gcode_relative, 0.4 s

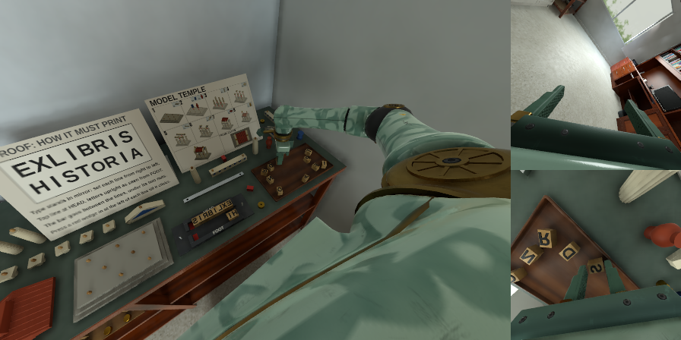R 456 -440 832, -1 0 -100, 81 -59 -1, 32. L -32 376 627, -91 34 -25, 10 75 65, 110. Base. Head -38 51. Camera 121 -47 1381, 49 -39 -78, -62 -79 0

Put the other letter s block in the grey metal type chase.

T1 G91 G1 X0.2 Y-0.1 Z-3.3
